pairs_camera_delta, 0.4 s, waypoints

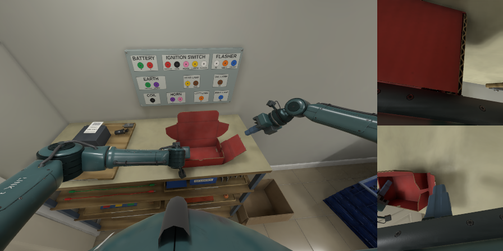R 279 33 607, -49 45 74, 87 19 46, 0. L -58 124 651, -7 7 99, -100 5 -8, 9. Base. Camera 554, 0 -75 -66

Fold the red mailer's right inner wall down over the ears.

R: position x=+0 y=+27 z=+34 rotation rx=-3.4 ry=-2.7 rz=+14.5 | L: position x=-1 y=+5 z=+5 rotation rx=+0.5 ry=-0.6 rz=+0.5 grip=-9
